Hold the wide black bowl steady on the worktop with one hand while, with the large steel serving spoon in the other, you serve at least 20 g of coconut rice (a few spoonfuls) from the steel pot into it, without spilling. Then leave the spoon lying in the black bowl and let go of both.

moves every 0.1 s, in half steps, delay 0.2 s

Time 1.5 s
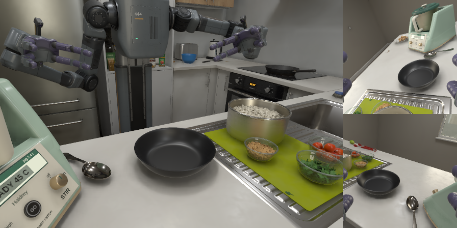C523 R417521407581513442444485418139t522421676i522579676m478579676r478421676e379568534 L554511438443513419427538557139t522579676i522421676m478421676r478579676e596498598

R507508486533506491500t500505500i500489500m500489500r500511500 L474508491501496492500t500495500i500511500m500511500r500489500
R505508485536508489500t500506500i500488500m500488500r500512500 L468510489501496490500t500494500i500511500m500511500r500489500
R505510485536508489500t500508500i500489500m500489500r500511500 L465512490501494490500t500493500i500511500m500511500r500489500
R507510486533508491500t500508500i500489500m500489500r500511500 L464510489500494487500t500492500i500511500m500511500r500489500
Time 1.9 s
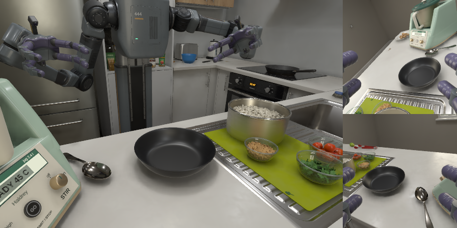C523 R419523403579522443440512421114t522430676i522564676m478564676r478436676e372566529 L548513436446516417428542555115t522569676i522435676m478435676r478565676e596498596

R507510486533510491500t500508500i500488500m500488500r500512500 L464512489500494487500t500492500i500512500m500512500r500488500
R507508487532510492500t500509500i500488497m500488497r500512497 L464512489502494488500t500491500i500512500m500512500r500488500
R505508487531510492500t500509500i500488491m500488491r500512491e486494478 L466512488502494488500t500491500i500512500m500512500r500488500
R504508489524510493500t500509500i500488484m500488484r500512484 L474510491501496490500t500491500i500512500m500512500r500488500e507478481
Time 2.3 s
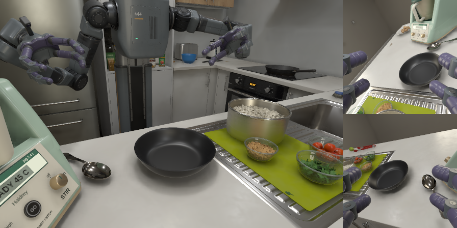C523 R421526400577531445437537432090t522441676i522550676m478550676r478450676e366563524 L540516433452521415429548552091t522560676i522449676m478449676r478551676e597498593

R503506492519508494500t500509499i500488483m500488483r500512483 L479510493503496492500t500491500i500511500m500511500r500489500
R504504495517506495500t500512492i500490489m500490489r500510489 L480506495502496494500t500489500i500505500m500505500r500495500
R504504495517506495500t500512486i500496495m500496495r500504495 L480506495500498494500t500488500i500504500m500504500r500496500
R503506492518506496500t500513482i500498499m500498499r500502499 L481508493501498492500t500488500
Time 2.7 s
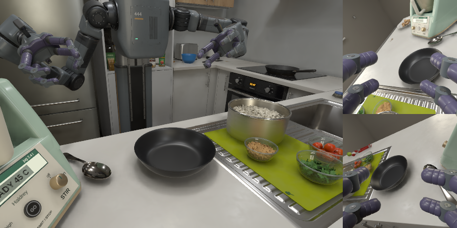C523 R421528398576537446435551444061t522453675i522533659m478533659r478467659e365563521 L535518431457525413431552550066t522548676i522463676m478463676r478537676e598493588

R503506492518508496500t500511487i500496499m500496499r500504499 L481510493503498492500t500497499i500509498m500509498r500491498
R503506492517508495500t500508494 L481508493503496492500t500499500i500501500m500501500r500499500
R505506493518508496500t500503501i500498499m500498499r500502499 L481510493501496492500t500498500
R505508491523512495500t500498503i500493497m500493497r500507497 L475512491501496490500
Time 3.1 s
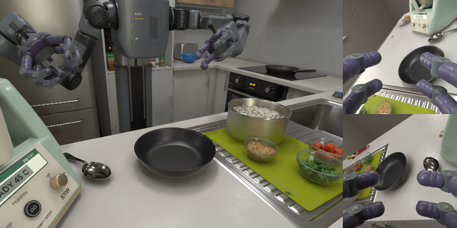C523 R422529396574542447434560455040t522469656i522529656m478529656r478471656e363561518 L531520430460528413433556549050t522537676i522468675m478468675r478532675e599485583

R506510489528514493500t500496500i500499500m500499500r500501500 L470516489502496488500e498438457
R505512487531516492500t500504498 L471516487503494486500e492444451
R505514487531516492500t500504498i500503502m500503502r500497502 L469518487503494486500e492452451
R507512487531518492500t500504499 L468518489503494486500e490458450
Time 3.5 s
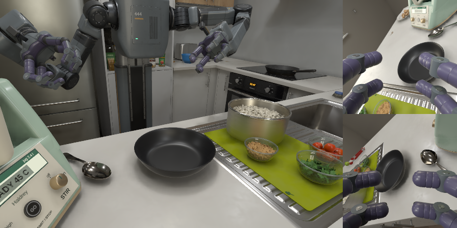C523 R423531394571548449434570474037t522468658i522524655m478524655r478476655e360559513 L525523427465532412436560547049t522534676i522466676m478466676r478534676e599474574

R507512487532518494500 L468516489503494486500e487464447
R506514489532518494500 L470520489505494487500e486472449
R506512489530520494500 L470518489505494487500e485476448
R506512489530522494500 L470518489503494486500e488484451
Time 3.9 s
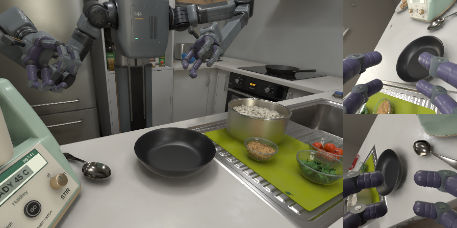C523 R424535391568556452436577501035t522473656i522527656m478527656r478473656e358557507 L519527425472537411441566546049t522534676i522466676m478466676r478534676e596466563

R506514489527520495500 L472518490503494486500e489490454
R503508492516512497500 L483514494
R501502498
hold
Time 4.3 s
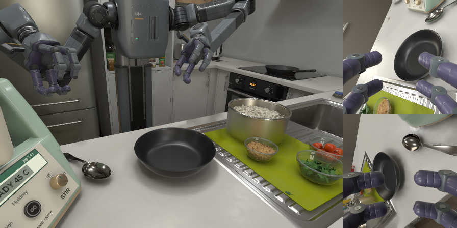C523 R425538389563563455442577526035t522473656i522527656m478527656r478473656e358555503 L513531422479542412445570546049t522534676i522466676m478466676r478534676e594464554

R501498503500500500500
hold
R500502500503502499500 L498500499501500498500
R501506496511508498500 L489508496502498494500e494498481
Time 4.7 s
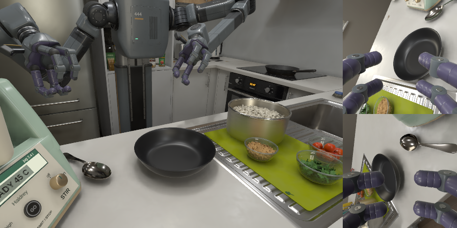C523 R425538389563563455442577527035t522473656i522527656m478527656r478473656e357555503 L513531422480542411445570545049t522534676i522466676m478466676r478534676e594464554

R505512491523518495500 L477516492504496489500e490502462
R506514489527522495500 L474520489505496487500e483508452
R506516489527524495500 L475520487503496486500e486508455
R506516489527524495500 L474520489503496486500e484512454
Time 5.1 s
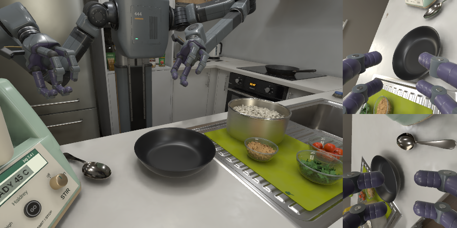C523 R426540388561567457448574542035t522473656i522527656m478527656r478473656e357554499 L510534421484545412449572546049t522534676i522466676m478466676r478534676e592464547

R505516491527524497500 L475522491505494487500e484518454
R505514491527526497500 L478522490505494487500e484516456
R506516489527526497500 L478522490505496487500e481518457
R506518489525526496500e512498477 L478522490505496487500e477512456
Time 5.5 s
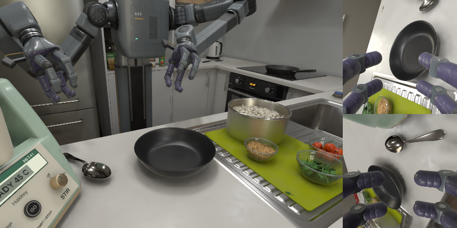C523 R427544386555574461460565565035t522473656i522527656m478527656r478473656e358553494 L505539419491549413455576547049t522534676i522466676m478466676r478534676e588468537

R505518491524526498500e514500479 L478522490505496487500
R505516493524528498500 L478522490505496487500
R505516491524528498500 L480522491505496487500
R505518491523528500500 L480524491507496487500
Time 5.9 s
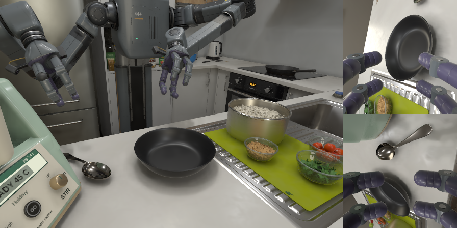C523 R428548384550579465477551583035t522473656i522527656m478527656r478473656e361552489 L500544416499552415461578548049t522534676i522466676m478466676r478534676e582469527

R505518491522528499500 L482524490507496487500
R506518494522530499500 L484524490507496487500e465490462
R505518493522530499500 L484524492507496487500e459492460
R505520493522530499500 L484524492507498487500e460498463
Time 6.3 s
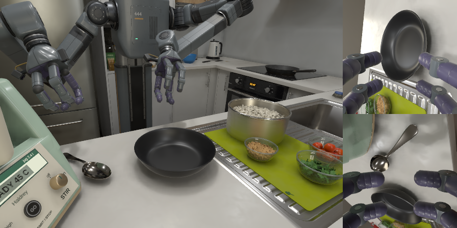C523 R429552382544585469497535594035t522473656i522527656m478527656r478473656e363551484 L496549414506556417468580551049t522534676i522466676m478466676r478534676e575467518

R505520493521530501500 L486524491507498487500e461502465
R505520493518530502500 L488524492507496487500e465500468
R506520494518530502500e509494482 L488524492507496487500e464502470
R506520494519532500500e495484479 L487524493506498489500e467502473
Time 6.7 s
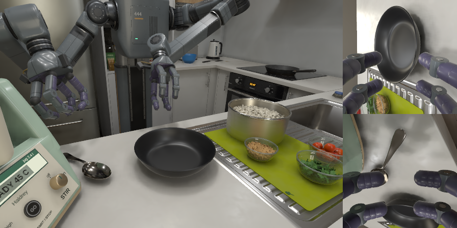C523 R430557380537589474519520596035t522473656i522527656m478527656r478473656e366551480 L493555412514559420474580554049t522534676i522466676m478466676r478534676e567467511

R505520493518532502500e486478480 L489520494505498491500
R504518495516532503500e486476480 L492514497505498493500
R504518495516530503500e495484483 L494512498504498495500
R503514497513522500500e501490485 L497510497502498494500
